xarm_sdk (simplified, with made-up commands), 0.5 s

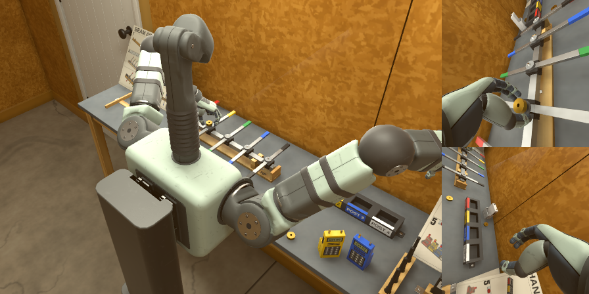R 526 -400 315, 1 -1 -100, 76 65 0, 35, tips 12 15 104, 20 63 105, 6 63 105, -9 34 55. L 497 380 91, -1 -1 -100, -73 69 0, 36, tips 12 -15 105, 20 -63 106, 6 -64 106, -8 -34 55. Base. Camera -374 -527 1031, 55 53 -65, 69 -73 -2
right.set_servo_cartesian([525.8, -399.9, 314.6, 179.9, 0.5, 130.4])
right.set_gripper_position(371)
right.move_thumb(12.3, 15.5, 104.0)
right.move_index(19.8, 63.4, 105.1)
right.move_middle(5.7, 63.1, 104.6)
right.move_ring(-8.5, 34.0, 55.5)
left.set_servo_cartesian([497.2, 379.9, 91.2, 179.8, -0.6, -133.4])
left.set_gripper_position(378)
left.move_thumb(12.2, -15.0, 104.6)
left.move_index(20.4, -63.0, 105.6)
left.move_middle(5.5, -63.9, 105.6)
left.move_ring(-8.3, -34.2, 55.0)
base.move(0.0, 0.0, 0.0)

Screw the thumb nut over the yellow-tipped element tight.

right.set_servo_cartesian([525.8, -399.7, 314.7, 179.9, 0.5, 130.4])
right.set_gripper_position(369)
right.move_thumb(12.4, 15.3, 104.0)
right.move_index(19.8, 63.5, 105.1)
right.move_middle(5.7, 63.5, 104.6)
right.move_ring(-8.6, 34.0, 55.6)
left.set_servo_cartesian([496.0, 380.2, 91.2, 179.0, 0.3, -73.4])
left.set_gripper_position(384)
left.move_thumb(12.3, -14.9, 104.6)
left.move_index(20.4, -63.2, 105.6)
left.move_middle(5.5, -64.5, 104.8)
left.move_ring(-8.3, -34.2, 55.1)
base.move(0.0, -0.1, 0.0)
